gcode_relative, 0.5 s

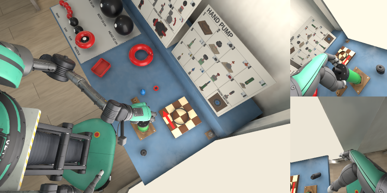R 321 -115 941, 52 55 -65, 21 -82 -53, 96, tips 15 -12 123, 21 106 124, 4 106 125, -13 107 122, -28 104 102. L 449 162 944, 0 1 -100, -96 -29 0, 51, tips 15 -13 124, 24 -80 125, 6 -79 125, -10 -40 60, -21 -39 54. Camera 474 12 1759, -3 30 -95, 100 10 0

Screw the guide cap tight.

T2 G91 G1 X-1.1 Y-2.2 Z-1.4 A0.1 B0.1 C-52.4 S36.8
T2 M100 (thumb) -0.1 7.0 2.0
T2 M100 (index) -0.2 -3.5 0.4
T2 M100 (middle) 0.0 -3.4 0.7
T2 M100 (ring) -0.9 -1.6 -2.2
T2 M100 (little) -0.3 -1.1 -2.3
